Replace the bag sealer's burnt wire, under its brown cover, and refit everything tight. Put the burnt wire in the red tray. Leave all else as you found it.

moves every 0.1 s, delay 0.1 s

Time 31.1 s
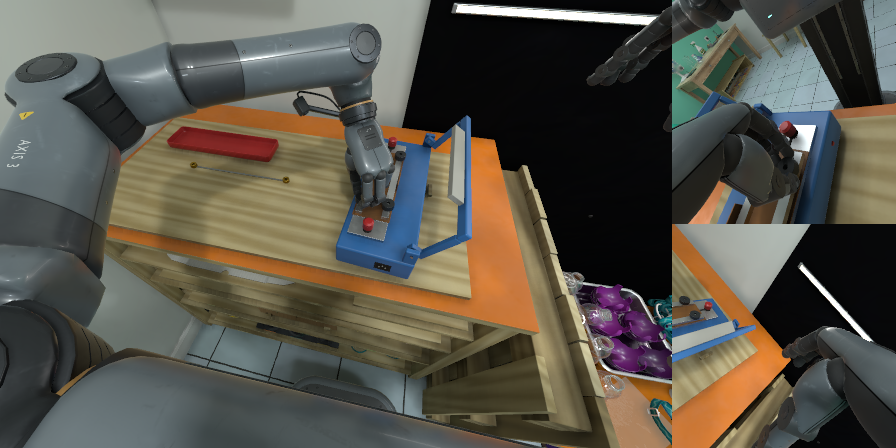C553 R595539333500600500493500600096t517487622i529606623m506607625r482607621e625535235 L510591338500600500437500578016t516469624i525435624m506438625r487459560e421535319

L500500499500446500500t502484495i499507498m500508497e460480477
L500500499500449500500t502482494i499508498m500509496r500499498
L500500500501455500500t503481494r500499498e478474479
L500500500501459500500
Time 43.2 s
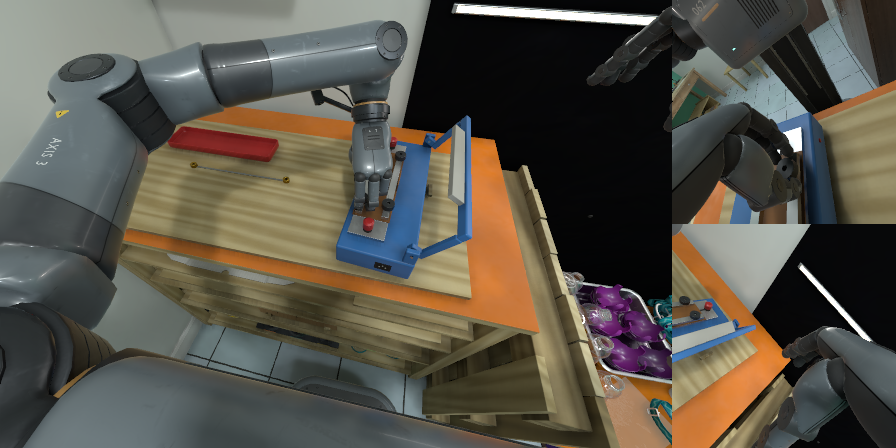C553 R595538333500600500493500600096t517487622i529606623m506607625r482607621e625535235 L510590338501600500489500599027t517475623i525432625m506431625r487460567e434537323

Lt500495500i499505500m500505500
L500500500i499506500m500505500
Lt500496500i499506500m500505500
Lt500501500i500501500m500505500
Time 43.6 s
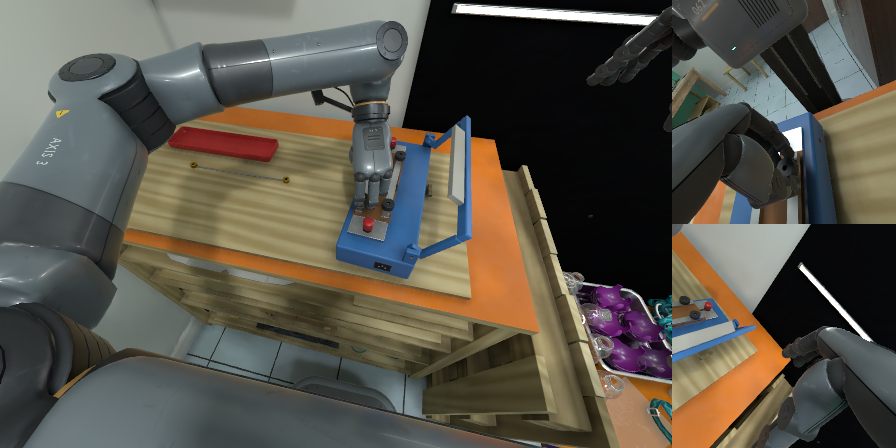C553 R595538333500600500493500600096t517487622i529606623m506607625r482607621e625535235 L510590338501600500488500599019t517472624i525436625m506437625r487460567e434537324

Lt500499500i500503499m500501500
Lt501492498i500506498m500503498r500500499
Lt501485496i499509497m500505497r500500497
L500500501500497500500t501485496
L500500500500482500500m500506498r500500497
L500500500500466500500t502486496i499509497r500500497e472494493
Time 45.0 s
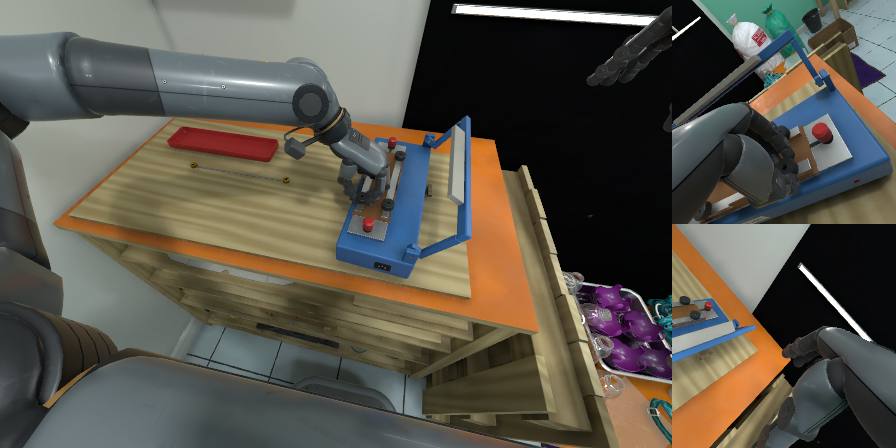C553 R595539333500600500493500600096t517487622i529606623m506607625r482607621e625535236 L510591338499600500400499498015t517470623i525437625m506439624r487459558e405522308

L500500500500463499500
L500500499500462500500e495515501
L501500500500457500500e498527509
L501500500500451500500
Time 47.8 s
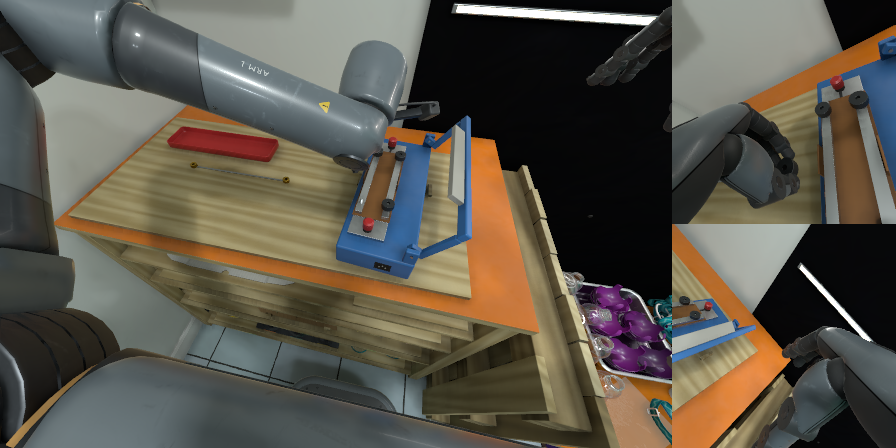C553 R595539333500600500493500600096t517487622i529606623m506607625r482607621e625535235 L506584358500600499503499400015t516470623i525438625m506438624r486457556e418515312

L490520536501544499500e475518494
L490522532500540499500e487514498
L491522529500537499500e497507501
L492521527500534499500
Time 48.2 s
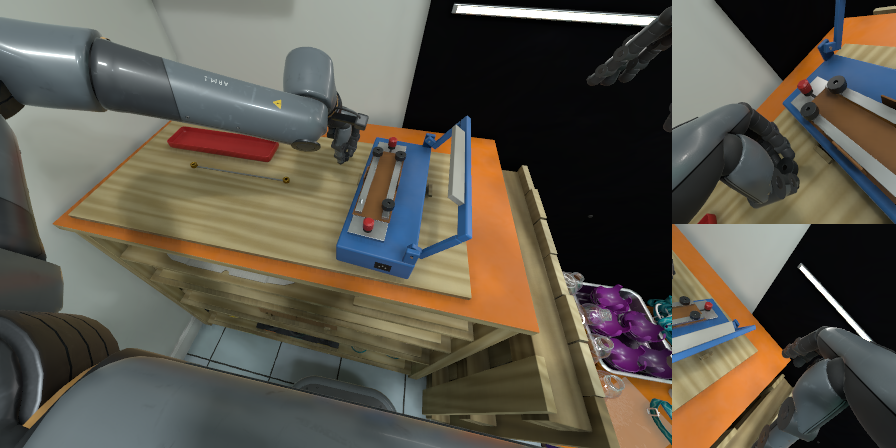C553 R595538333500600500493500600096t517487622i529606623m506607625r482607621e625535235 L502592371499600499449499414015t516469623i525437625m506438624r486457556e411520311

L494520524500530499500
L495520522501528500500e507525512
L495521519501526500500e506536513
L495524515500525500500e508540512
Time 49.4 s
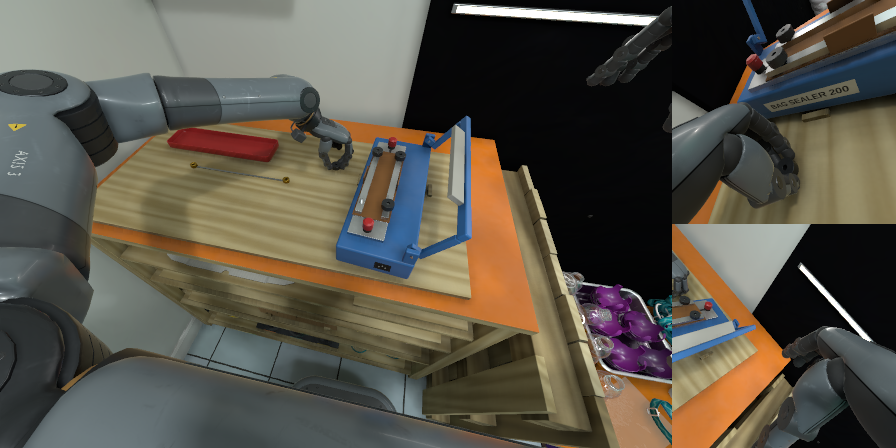C553 R595539333500600500493500600096t517487622i529606623m506607625r482607621e625535235 L498611387501600500405501470016t517470623i525437625m506438624r486457556e417539318

Lt500499500i500499500m500499500
L500500500500501500500t500501500i500499500
Lt500501500i500499500m500498500
Lt500502500i500498500m500498500
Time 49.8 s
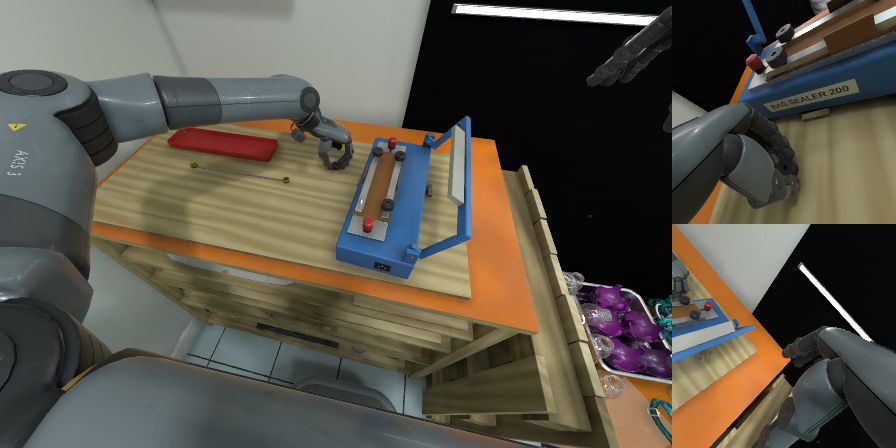C553 R595539333500600500493500600096t517487622i529606623m506607625r482607621e625535235 L498611387501600500404501471019t517472624i525436625m506437625r486457556e417540318

Lt500503500i500497500m500496500
Lt500505500i501493500m500494500r500502504
Lt500503500i500495500m500496500r500501505
Li500498500r500500506
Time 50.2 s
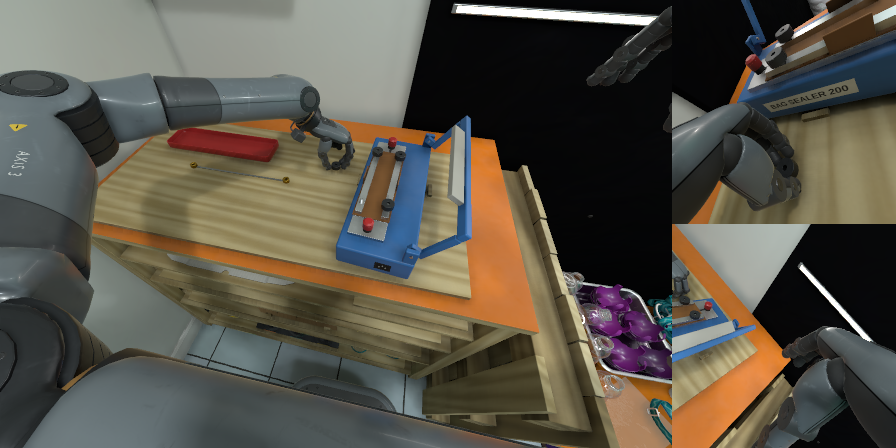C553 R595539333500600500493500600096t517487622i529606623m506607625r482607621e625535235 L498611387501600500404501471026t516475624i525432625m506433624r486458557e417540318

Lr500501506
L500495500
L500486500r500501504
L500476498500504500500
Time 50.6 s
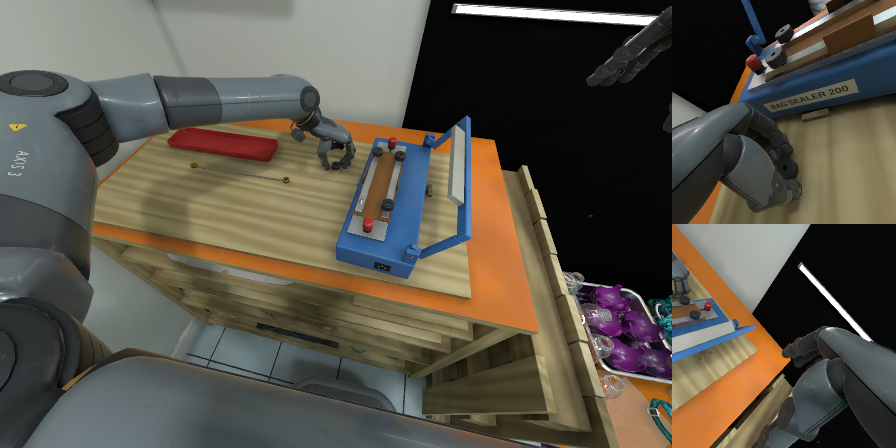C553 R595539333500600500493500600096t517487622i529606623m506607625r482607621e625535235 L498610387501600500404501471029t516476623i526430625m506431625r487459565e417539318

L501468496500510500500
L505463490500518500500
L510460481500527500500e509491503
L514463471500533501500e513492505
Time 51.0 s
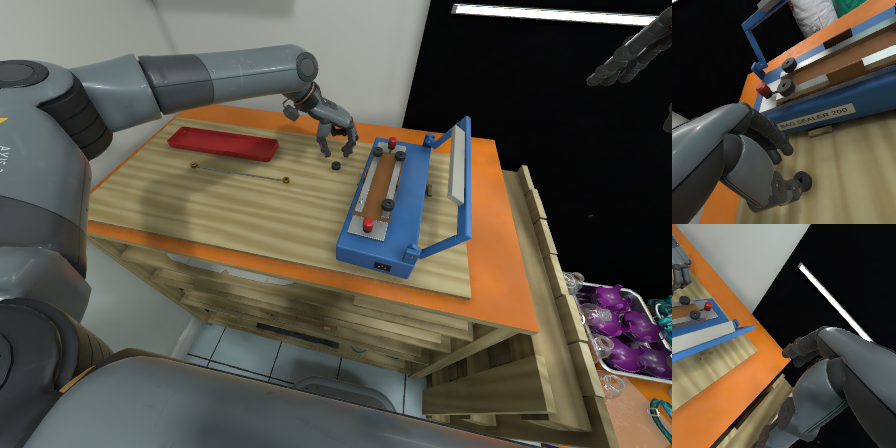C553 R595539333500600500493500600096t517487622i529606623m506607625r482607621e625535235 L499595384501600500400501491029t516476623i526430625m506431625r487459567e418535318

L517469465500536501500e516495506
L519478461499538500500e520496507
L520484460499538500500
L520489459500538500500
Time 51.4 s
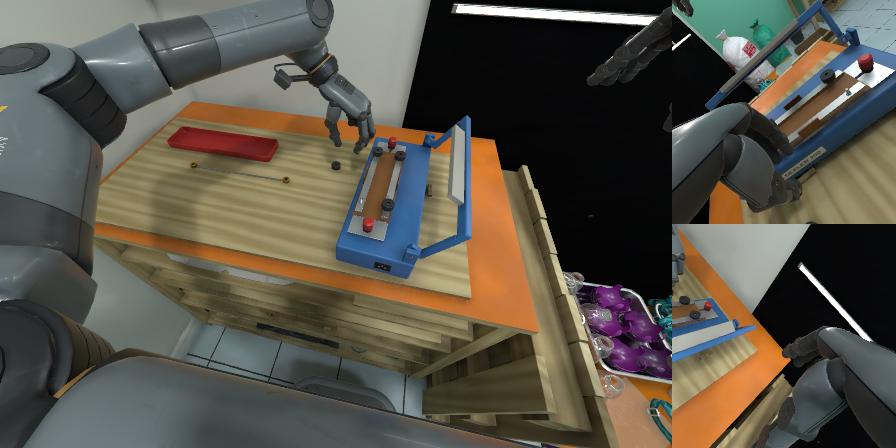C553 R595538333500600500493500600096t517487622i529606623m506607625r482607621e625535236 L507583369500600501410500544029t516476623i526430625m506431625r487459567e425533321

L521493458500539500500
L521497457499539501500e529502507
L521499458499538501500e531501506
L520502460500537501500e530501504
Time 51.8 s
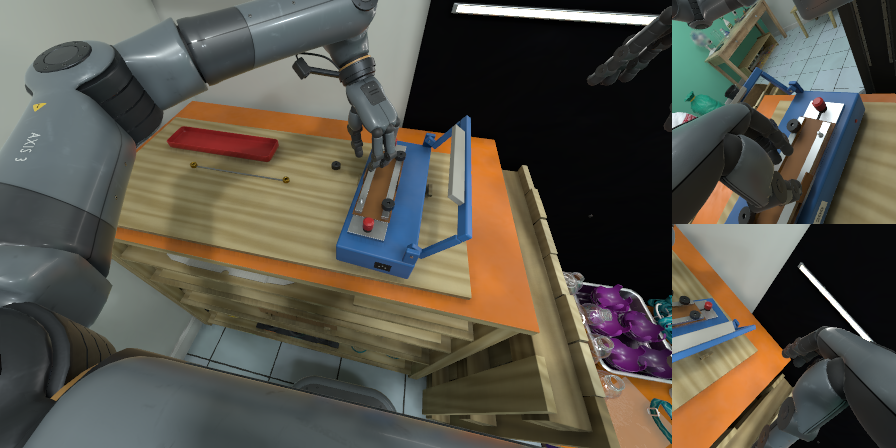C553 R595539333500600500493500600096t517487622i529606623m506607625r482607621e625535235 L516580350501600501449500586029t516476623i526430625m506431625r487459567e436534324

L518505463500534500500e528502503
L514507471499526500500
L509508481499518500500
L504507490500510500500
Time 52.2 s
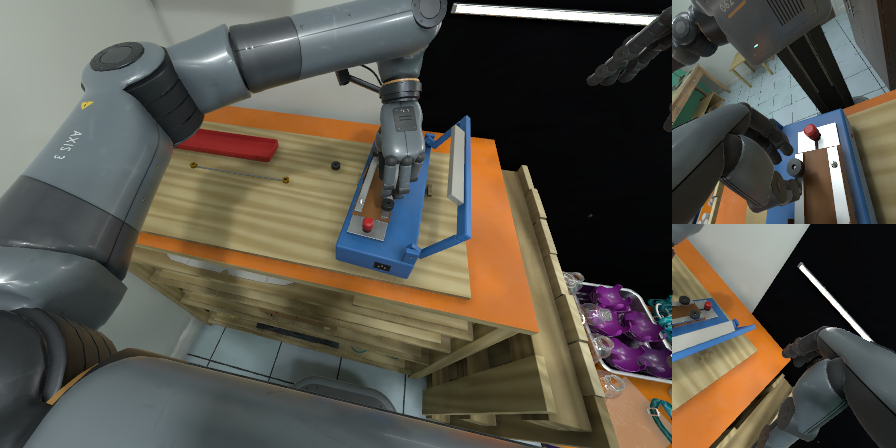C553 R595539333500600500493500600096t517487622i529606623m506607625r482607621e625535236 L522582336501600500493500600029t516476623i526430625m506431625r487459567e446536325

hold
hold
hold
L500501500
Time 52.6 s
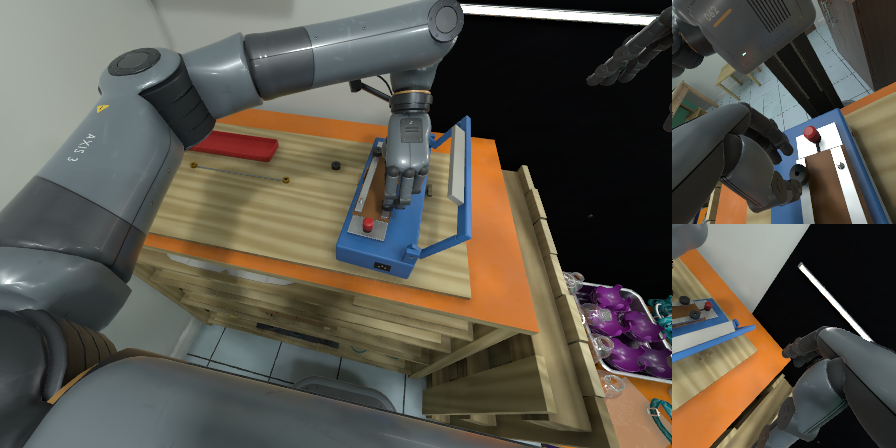C553 R595539333500600500493500600096t517487622i529606623m506607625r482607621e625535235 L523584334501600500499500600029t516476623i526430625m506431625r487459567e447536324

L500505500
L500510500
L500512500
L500511500
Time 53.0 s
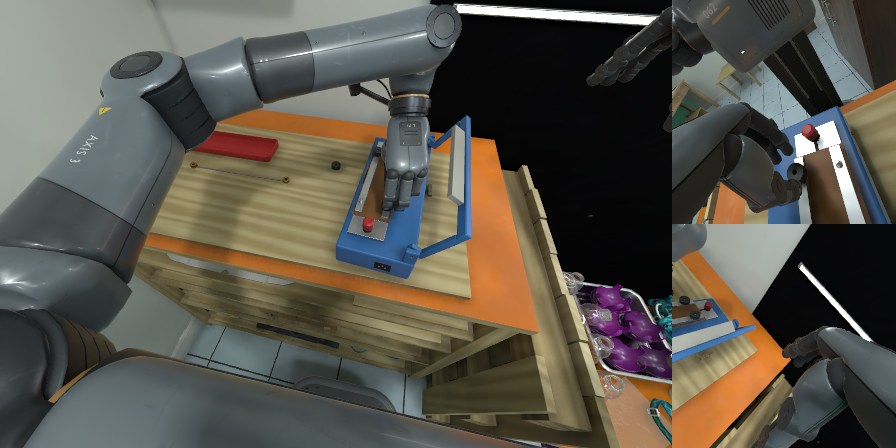C553 R595539333500600500493500600096t517487622i529606623m506607625r482607621e625535235 L523586334501600500499500600029t516476623i526430625m506431625r487459567e447538325

L500510500
L500509499
L500506499
hold
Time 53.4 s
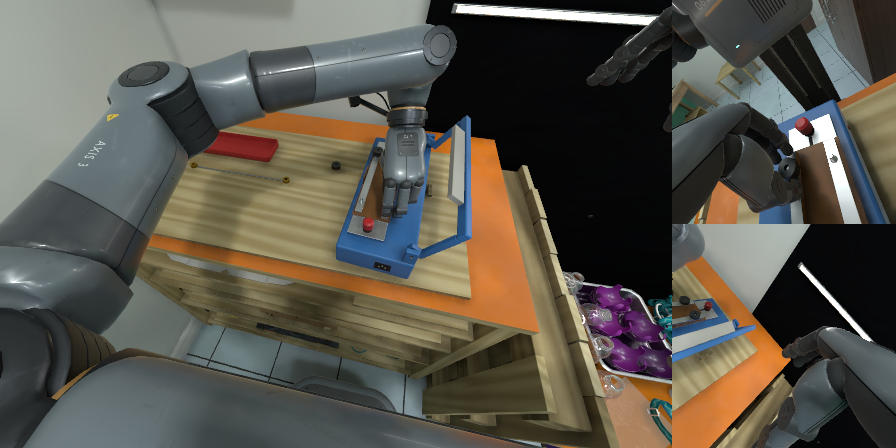C553 R595539333500600500493500600096t517487622i529606623m506607625r482607621e625535235 L523591334501600500499500600029t516476623i526430625m506431625r487459567e447540325

hold
Lt500497500i500505499m500503500
Lt500495500i499507499m500505500
Lm500505500
Lt500496500i500504500m500505500
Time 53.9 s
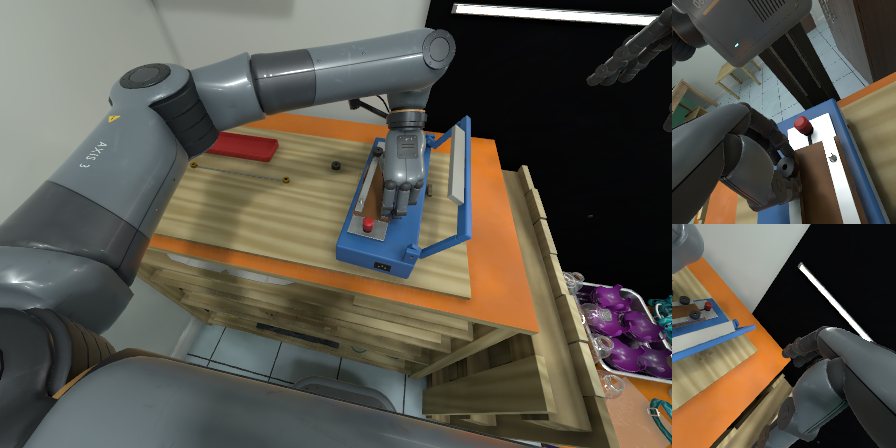C553 R595539333500600500493500600096t517487622i529606623m506607625r482607621e625535235 L523591334501600500499500600024t516474623i525434624m506433625r487459567e447540325

Lt500496500i500499500m500505500
Lt500501500m500505500
Lt501493498i500504499m500503498r500500499
Lt502479493i499511497m500509495r500500497
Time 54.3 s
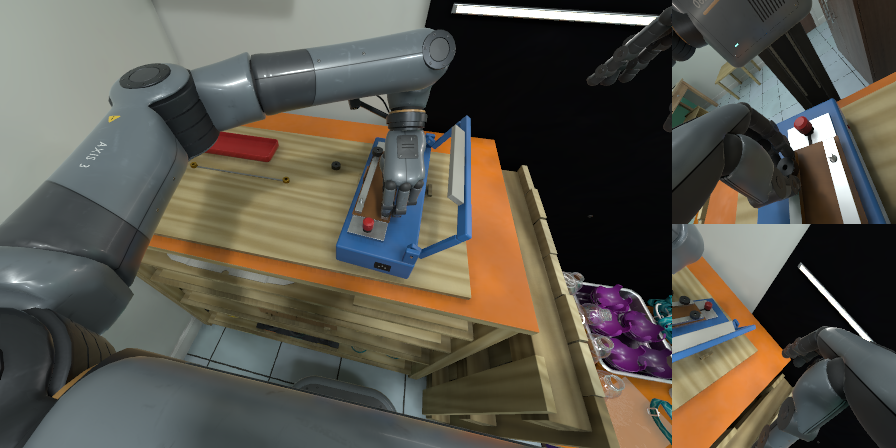C553 R595539333500600500493500600096t517487622i529606623m506607625r482607621e625535235 L523591334501600500499500600019t516472624i525435624m506438625r487459567e447540325

L499500501500497500500t503477492i499512497m500510495
L500499500500482500500t503476491i499512496m500511495r500500497e486496500
L500499500500466500500t503475491i499513496m500512495r500500497
L499499499500455500500t504473489i499514495m500513494r500500497e459492495
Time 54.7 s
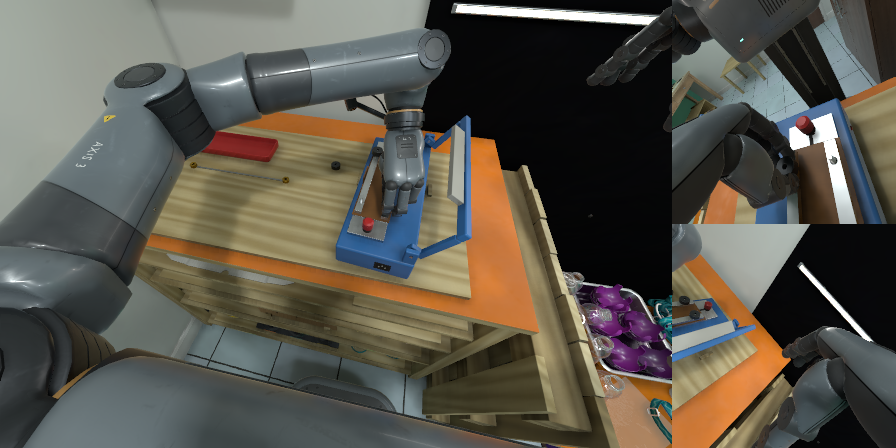C553 R595539333500600500493500600096t517487622i529606623m506607625r482607621e625535235 L523591334500600500487500599015t516469623i525437624m506439624r487459564e444540325

L499499499500448500500r500500497
L500499500500446500500t505470487i499516494m500514493r500500497e452484486
L500499500500447499500t505467485i499518493m500516492
L500499500500451499500t505466484r500499497e468470482
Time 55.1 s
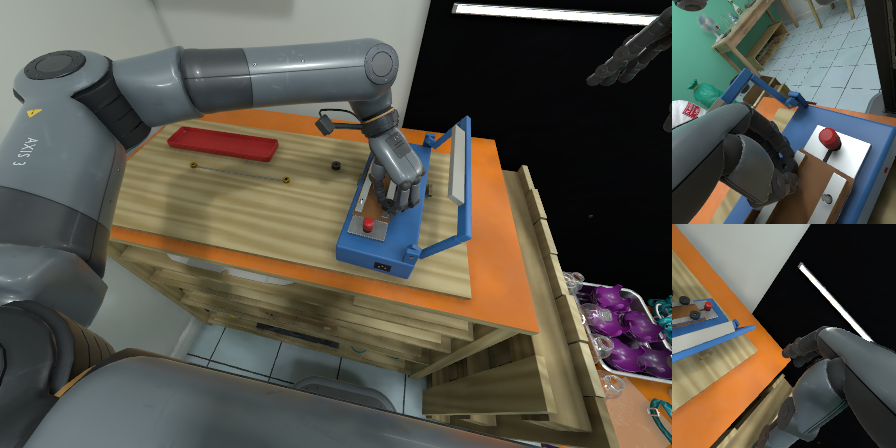C553 R595539333500600500493500600096t517487622i529606623m506607625r482607621e625535235 L523591334499600500417499555014t516468623i525437624m506439624r487459559e421533319

L501499500500454499500e484452480
L501499500500459500500e498443479
L501499500500465500500r500499499
L501499500500468500500e504472488
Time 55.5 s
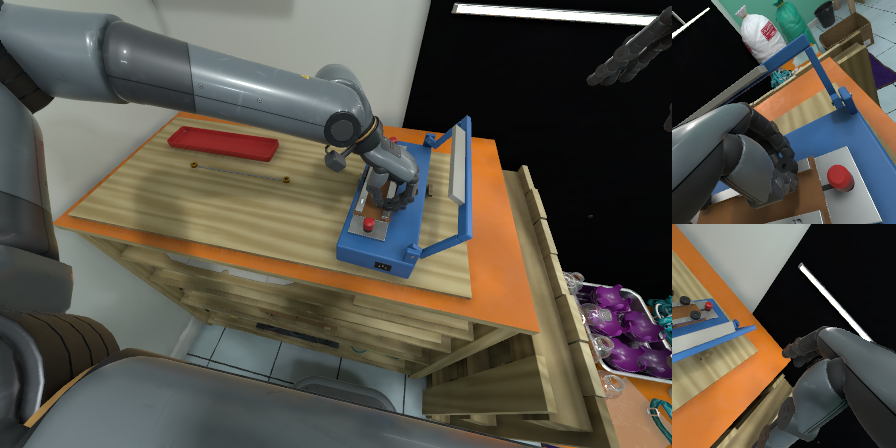C553 R595538333500600500493500600096t517487622i529606623m506607625r482607621e625535236 L523591334499600499400499493014t516468623i525437624m506439624r487458557e418513311

L500499500500468499500
L501499500500466500500e502499501
L501499500500461500500
L501499500501457499500e514502508
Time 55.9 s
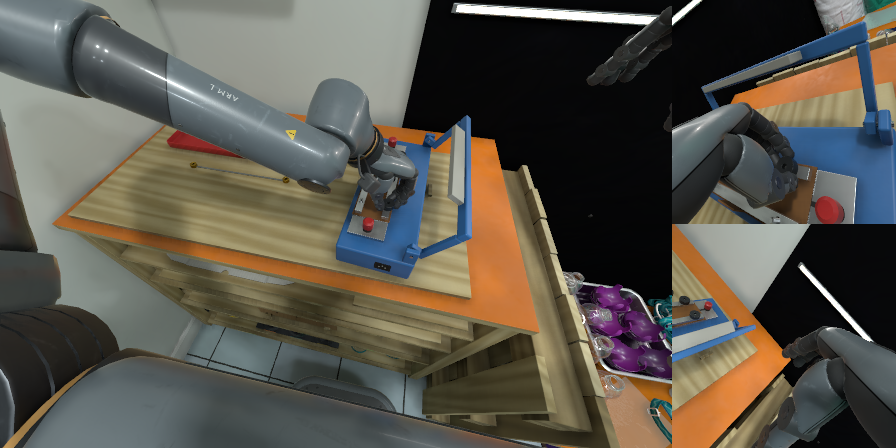C553 R595539333500600500493500600096t517487622i529606623m506607625r482607621e625535235 L523591333499600499412499452014t516468623i525437624m506439624r486458556e418510310

L501499500501452499500
L502499501500448500500e540492509
L502499501500446500500
L501499501500445500500e552492505
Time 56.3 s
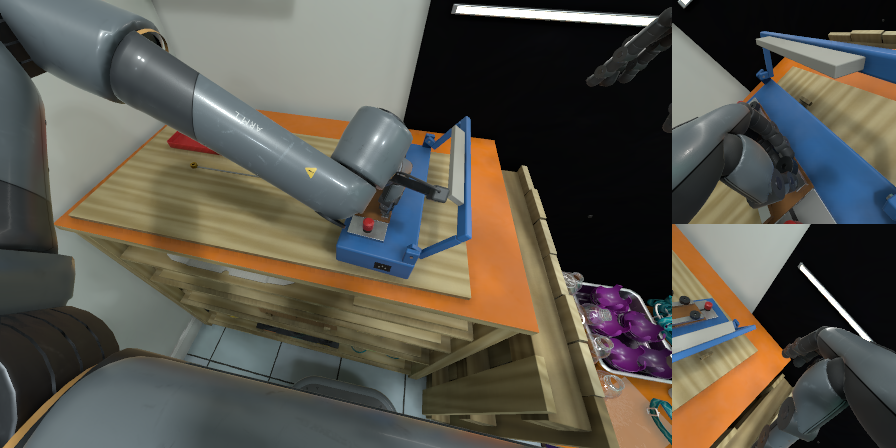C553 R595539333500600500493500600096t517487622i529606623m506607625r482607621e625535235 L524591334500600499465499406014t515468623i525437624m506439624r486458556e429509314

L501499501500445500500
L501499501500447500500e548499500
L500499501499452500500
L500499501499462500500t507467484
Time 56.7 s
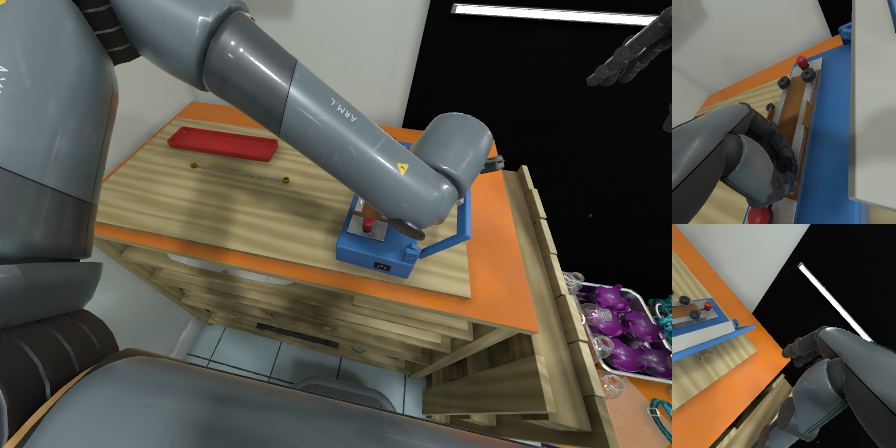C553 R595539333500600500493500600096t517487622i529606623m506607625r482607621e625535235 L524591334501600500544500410014t515468623i525437624m506439624r486458556e450508316

L500499500499480501500
hold
L500499500500499500500
hold
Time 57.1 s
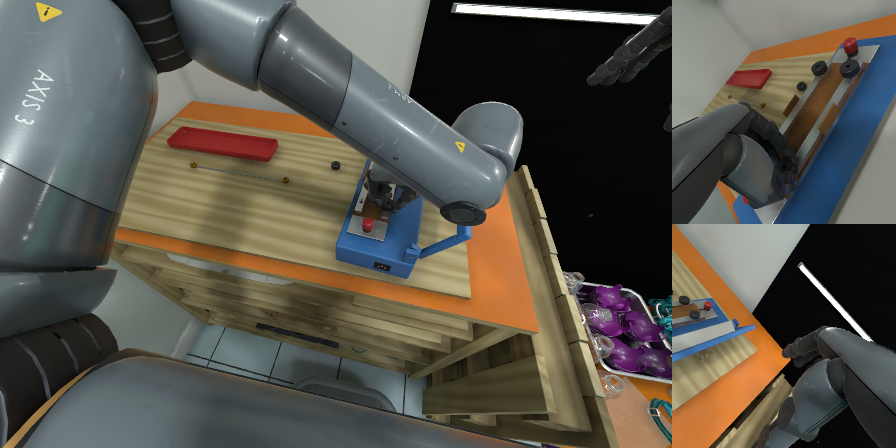C553 R595538333500600500493500600096t517487622i529606623m506607625r482607621e625535235 L524591334500600500572500431014t516468623i525437624m506439624r486458556e458509315

hold
hold
Lt506471488i499516494m500514493
L500498500500501499500t502487496i499507498m500506497
L500498500500502499500t500501500i500499500m500499500
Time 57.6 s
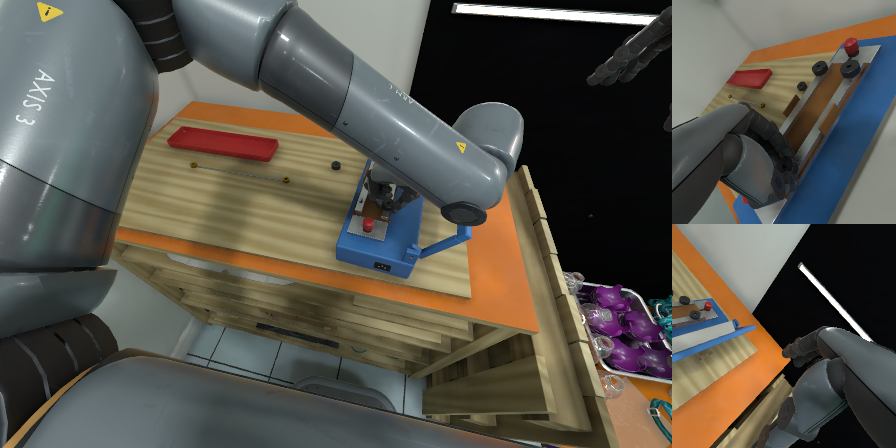C553 R595538333500600500493500600096t517487622i529606623m506607625r482607621e625535235 L524591334500600500572500431014t516468623i525437624m506439624r486458556e458509315

L500498500500504500500i500499500
L500498500500517500500t500501500i500499500m500499500
L500499500500533500500t500501500i500498500m500498500e476494500
L500499500500545500500t500504500i500496500m500496500r500500501
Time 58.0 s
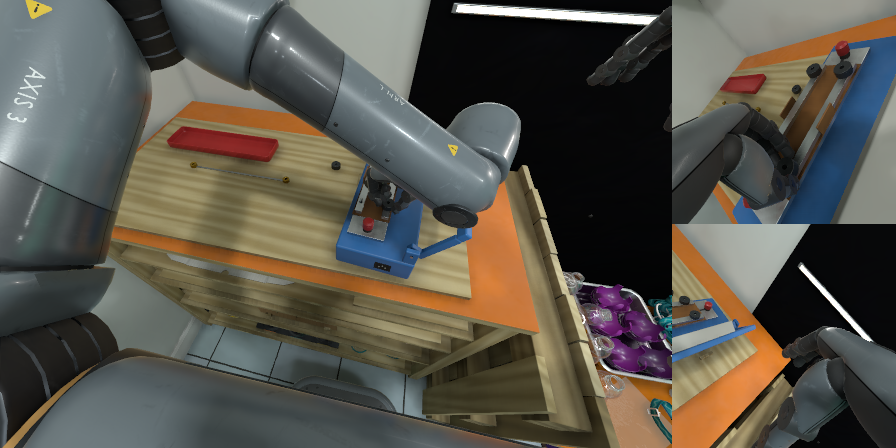C553 R595539333500600500493500600096t517487622i529606623m506607625r482607621e625535235 L524591334500600500563500422019t516471623i525435625m506436625r486458556e455509315

L499500500500551500500t501505500m500496500r500501505e455497499
L499501499499553500500i500498500
L499501499499555500500t501501500r500501505e447507495
L498501499500554500500r500501505
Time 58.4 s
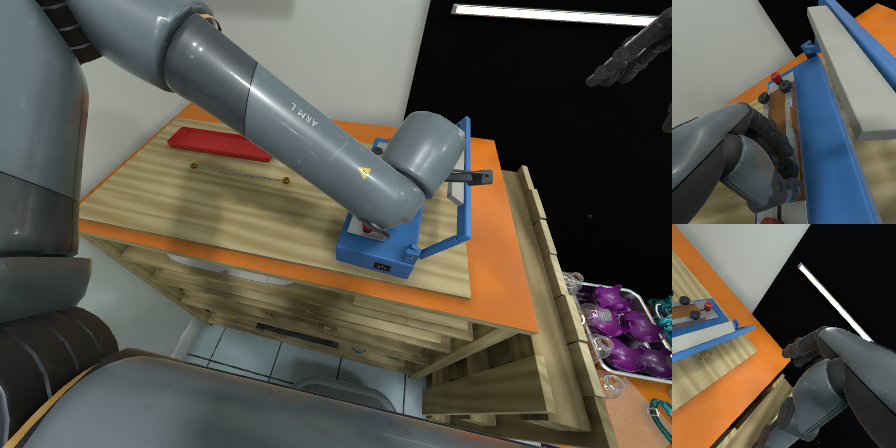C553 R595539333500600500493500600096t517487622i529606623m506607625r482607621e625535235 L524591334500600499484499401028t517476623i525431625m506432625r487459561e432509314

L498501499500553499500r500501505e457507489
L499501500499548499500
L499500500499542500500e486494490
L499500501499539500500
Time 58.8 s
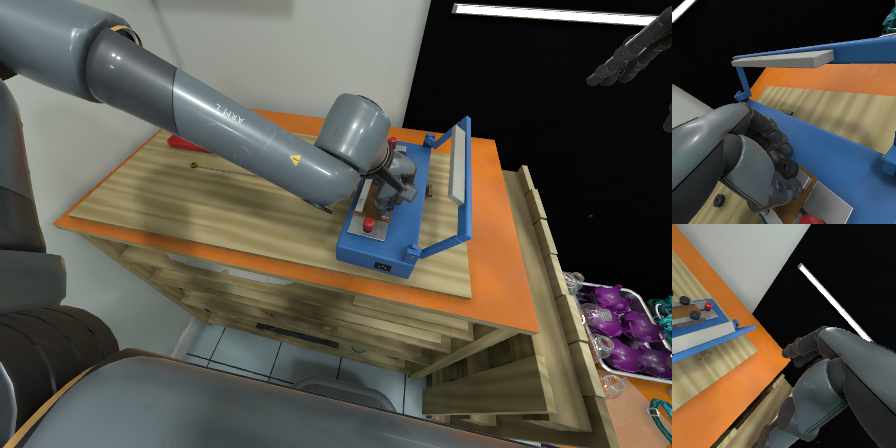C553 R595538333500600500493500600096t517487622i529606623m506607625r482607621e625535235 L524591333500600499420499440027t517475623i525431625m506432625r487460566e419509310

L500500501500533499500
L500500501500529499500
L500500501500529500500e497518509
L500500500500532500500e493542518
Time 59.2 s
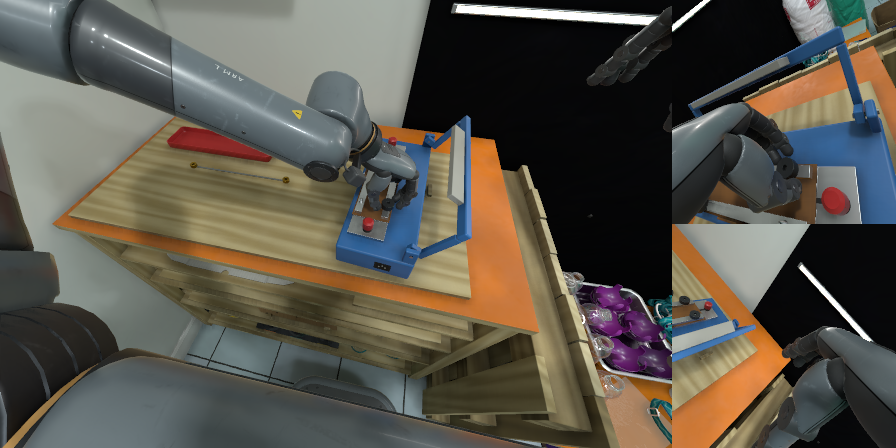C553 R595539333500600500493500600096t517487622i529606623m506607625r482607621e625535236 L523591334501600500401500485027t517475623i525431625m506432625r487460566e419510311

L499501500500537501500e495554521
L499500500500542500500
L499500500500547500500
L500500500500552500500
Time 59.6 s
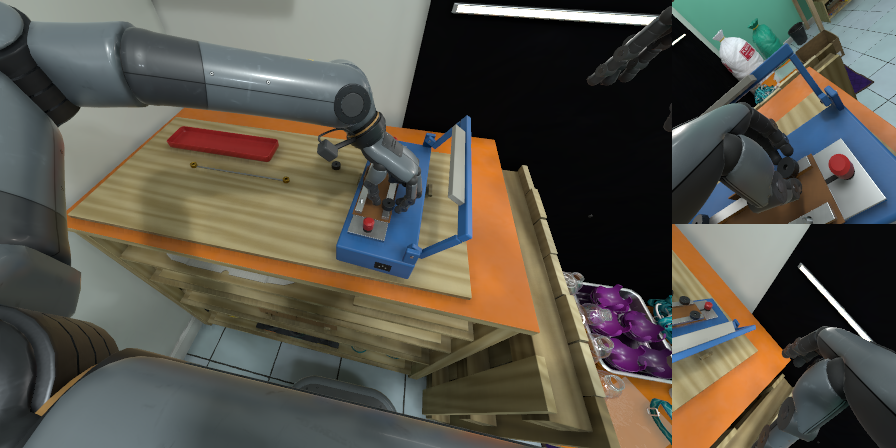C553 R595538333500600500493500600096t517487622i529606623m506607625r482607621e625535235 L523590334501600500409501541027t517475623i525431625m506432625r487460566e422529319

L501500500500555501500
L501501500500554501500e549513512
L500501500500550501500
L500500500501543501500e541499503
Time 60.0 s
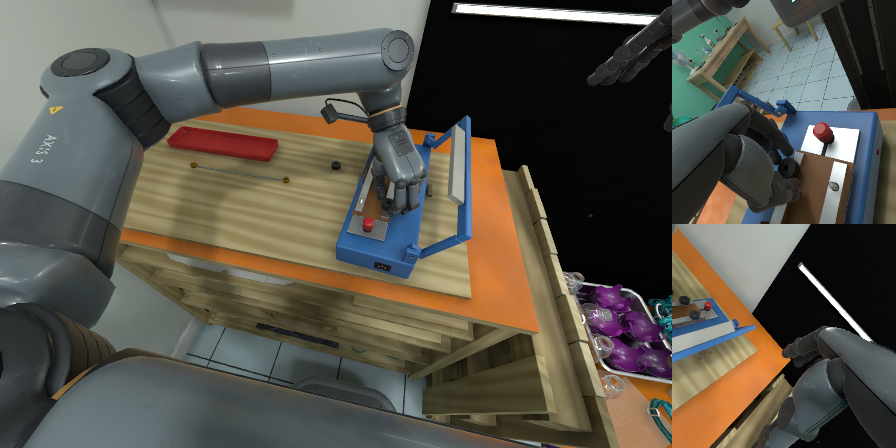C553 R595539333500600500493500600096t517487622i529606623m506607625r482607621e625535235 L523591334501600499467501594027t517475623i525431625m506432625r487460566e440537324

L500500500501527501500
hold
L499501500501502501500
hold
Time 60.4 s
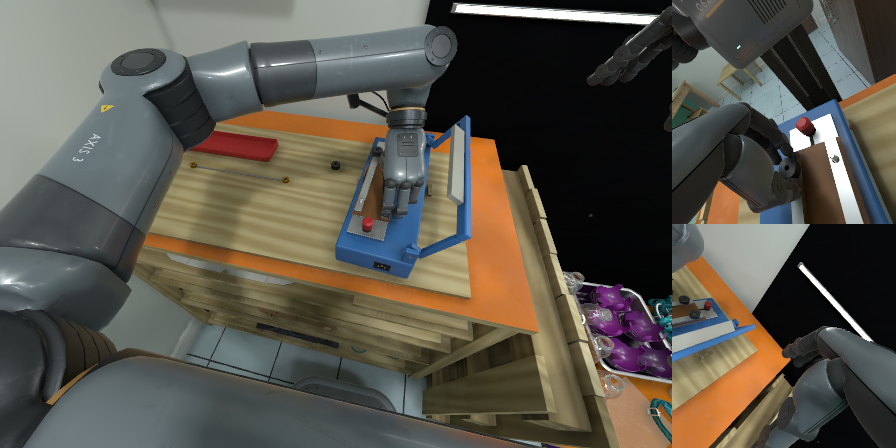C553 R595538333500600500493500600096t517487622i529606623m506607625r482607621e625535236 L523590334501600499499501600027t517475623i525431625m506432625r487460566e447536325

Lt500499500i500502500m500502500
Lt500496500i500505500m500505500
Lm500505500
Li500505500m500505500
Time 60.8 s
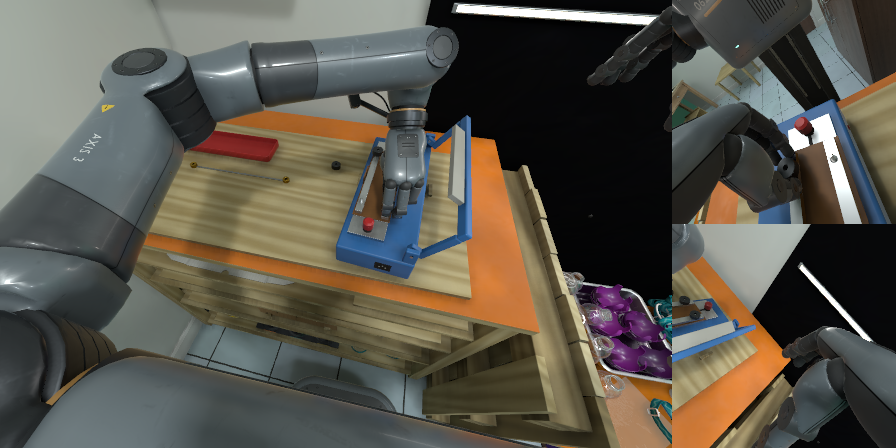C553 R595538333500600500493500600096t517487622i529606623m506607625r482607621e625535235 L523591334500600500499500600022t517473623i525435625m506435625r487460566e447536325

Lt500500501i500501500m500505500
Lt500502501m500505500
Lt500499499i500502499m500501499
Lt501491498i500506499m500504498r500500499
L499500501500498500500t501489497i499507498m500505497r500500497
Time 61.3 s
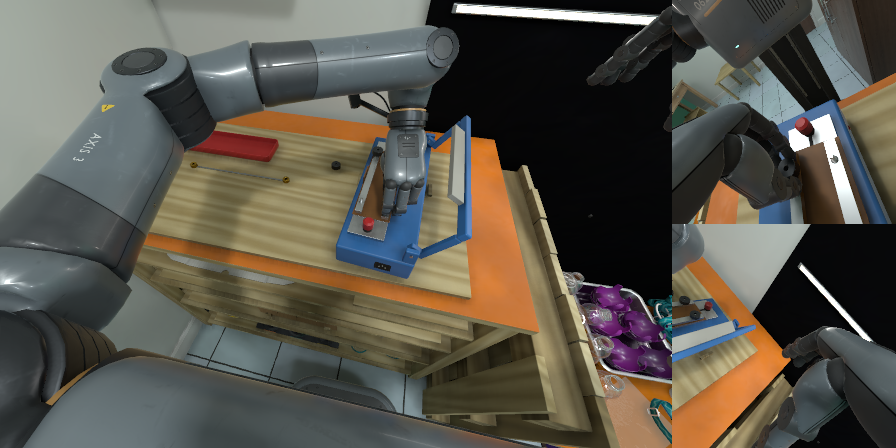C553 R595538333500600500493500600096t517487622i529606623m506607625r482607621e625535236 L523591334500600500499500600020t517473624i525436625m506439625r487460566e447536325

L499499501500484500500t501488497i499507498e485496499
L499499500500466500500t501488497i499508498m500506497r500500497
L499499500500455500500t502487496i499509497m500507497r500500497e460491495
L499499500500448500500t502485496m500508497
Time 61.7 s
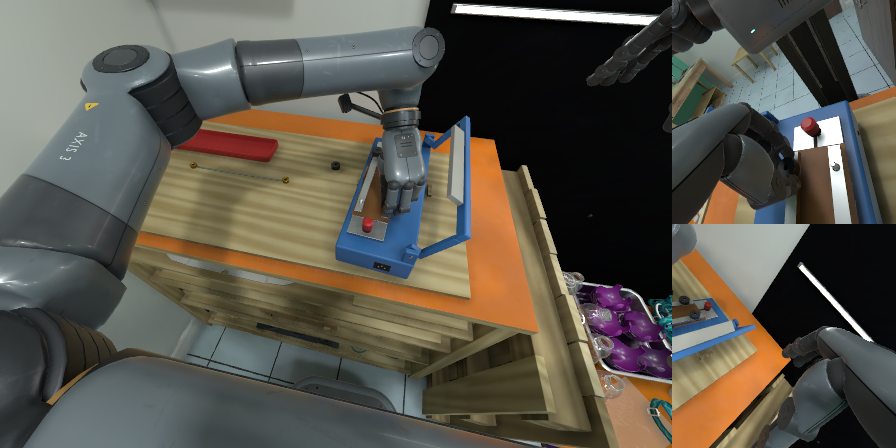C553 R595539333500600500493500600096t517487622i529606623m506607625r482607621e625535235 L523591334500600500474500597016t516471623i525437625m506439624r487460563e441535324

L499499500500445500500t503483495i499510497r500500497e453481486
L499499500500446499500
L499499499500451499500m500508496r500499497e468471481
L499500499500457499500
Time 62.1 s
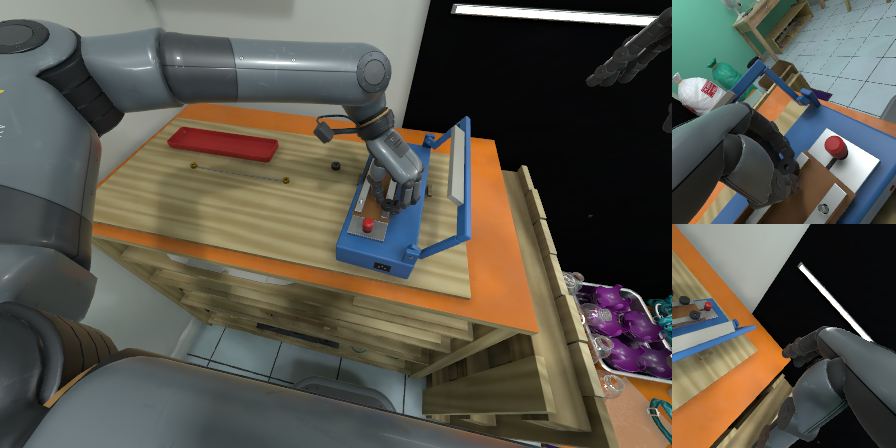C553 R595539333500600500493500600096t517487622i529606623m506607625r482607621e625535235 L523591334499600500409499541016t516470623i525437625m506439624r487460560e420525317

L500500500500461499500e491463482
L499499500500465499500r500499498
L499499499500467500500
L500500499500469500500e504479491
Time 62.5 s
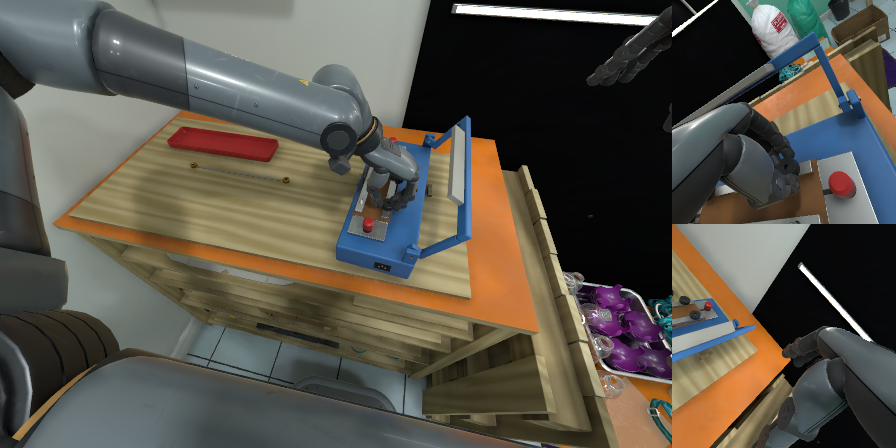C553 R595539333500600500493500600096t517487622i529606623m506607625r482607621e625535235 L523591334500600500400500492015t517470623i525437625m506440624r487458557e418513312

L500500498500467500500
L500500498500463500500
L500500499500460499500e509505506
L500500499501455500500
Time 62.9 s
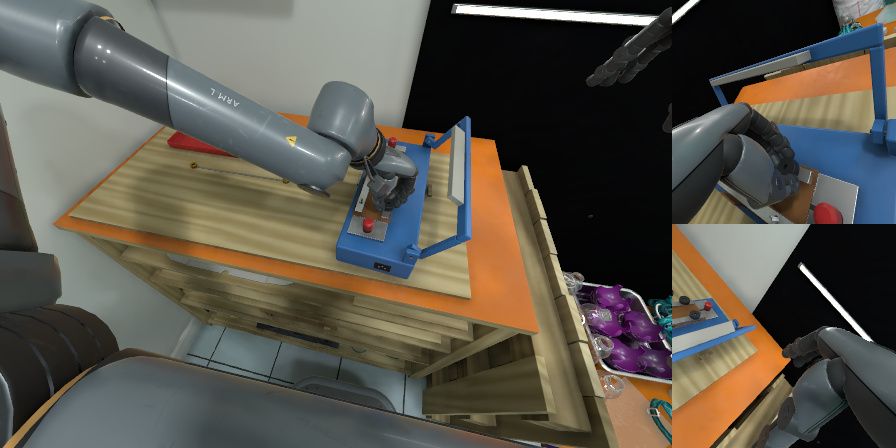C553 R595539333500600500493500600096t517487622i529606623m506607625r482607621e625535235 L523591334500600499422499438015t516470623i525437625m506440624r486458556e420510311

L501500499500449500500e536494510
L501500499500446500500
L501500499500445501500e553492506
L501500500500445501500
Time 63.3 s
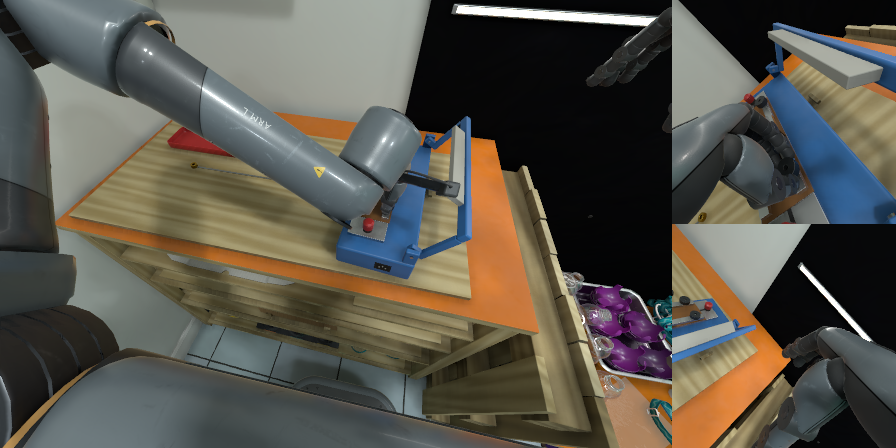C553 R595539333500600500493500600096t517487622i529606623m506607625r482607621e625535235 L524591334501600499487499401015t516470623i525437625m506440624r486458556e438507314

L501500500500446501500e551499502
L501500500500449501500
L501500499500456501500
L501499499499473501500
